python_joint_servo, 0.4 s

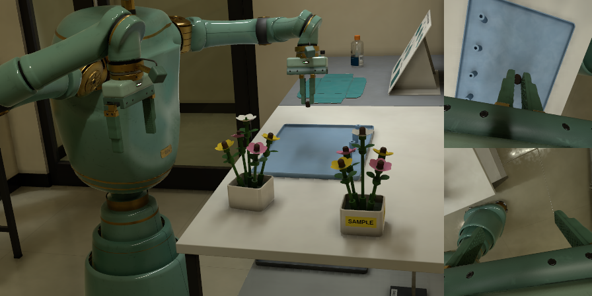R joints 161 87 -129 116 158 -141 85, 361 -441 1083, 0 0 -100, 0 -100 0, 110. L joints 88 56 -73 106 126 -105 2, 497 238 978, 5 -24 -97, -99 -17 -1, 12. Torso joints 285. Base. Camera 1047 -1427 1457, -42 84 -33, 90 42 -8
right.servo_j([2.814, 1.517, -2.243, 2.028, 2.755, -2.462, 1.485])
right.gripper.move(0.110)
left.servo_j([1.544, 0.970, -1.268, 1.846, 2.203, -1.836, 0.040])
left.gripper.move(0.012)
torso.move(0.285)
base.move(0.000, 0.000, 0.000)

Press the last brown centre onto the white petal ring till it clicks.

right.servo_j([2.815, 1.518, -2.243, 2.026, 2.756, -2.464, 1.485])
left.servo_j([1.695, 0.754, -1.353, 1.875, 2.246, -1.837, 0.284])
left.gripper.move(0.000)
